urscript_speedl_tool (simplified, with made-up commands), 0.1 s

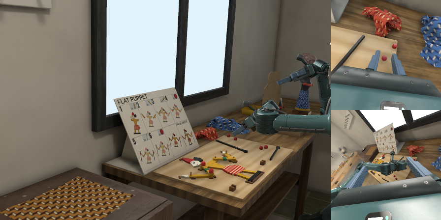R 585 195 1664, -90 29 -33, -20 40 89, 110. L 368 461 1644, -59 69 41, 57 0 82, 33. Base. Camera 514, 1 22 98, 100 -4 0

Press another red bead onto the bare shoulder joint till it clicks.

right: speedl(in_tool([0.000, 0.000, 0.000, 0.00, 0.00, 0.00]), a=5)
right: rq_move(0)
left: speedl(in_tool([-0.037, 0.000, 0.045, 0.01, 0.06, 0.01]), a=5)
left: rq_move(179)
set_base([0.000, 0.000, 0.00])
